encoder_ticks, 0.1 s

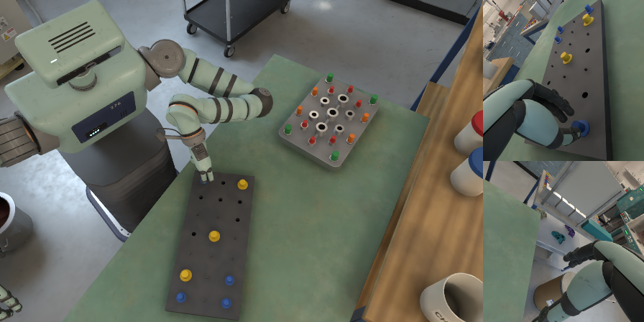R joints 155 95 -92 103 -123 117 -169, 508 -325 334, 0 0 -100, 98 -21 0, 81, tips 13 -10 103, 18 89 104, 3 90 105. L joints 71 48 -34 144 115 -153 138, 439 109 56, -1 0 -100, -99 17 1, 16, tips 13 -25 104, 20 -54 105, 6 -54 105. Torso joints 101. Base. Camera 845 -125 908, -37 35 -86, 68 74 1
3807,3128,999,3223,644,3377,122,81,13,-10,103,18,89,104,3,90,105,2861,2593,1658,3685,3361,308,3620,16,13,-25,104,20,-54,105,6,-54,105,101,0,0,2048

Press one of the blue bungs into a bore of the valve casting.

3808,3127,999,3222,644,3379,121,81,13,-10,103,18,89,104,3,90,105,2822,2573,1662,3687,3323,298,3601,14,13,-27,104,20,-51,105,6,-52,105,101,0,0,2048
